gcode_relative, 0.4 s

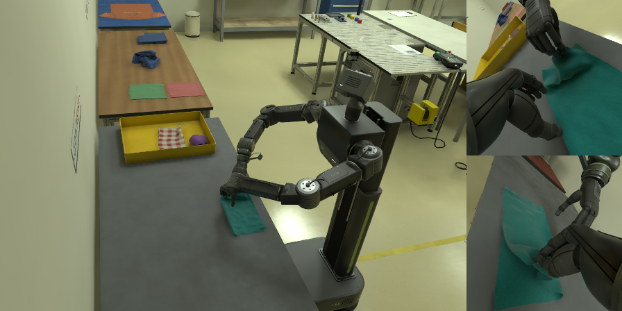R 503 -112 57, 9 13 -99, 52 84 16, 0, tips 11 43 101, 17 44 105, 4 47 106, -11 40 102, -23 42 92. L 587 1 77, 0 -1 -100, -1 100 -1, 56, tips 12 -5 104, 18 -73 105, 3 -74 105, -11 -74 102, -22 -74 92. Base. Camera 1027 1280 1236, -27 -78 -56, -96 28 6

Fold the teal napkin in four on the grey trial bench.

T1 G91 G1 X-7.7 Y-12.4 Z-7.6 A2.3 B-1.6 C7.7 S0.0
T1 M100 (index) -0.1 -1.3 -0.1
T2 G91 G1 X0.1 Y-0.4 Z0.0 A0.0 B0.0 C0.0 S56.5
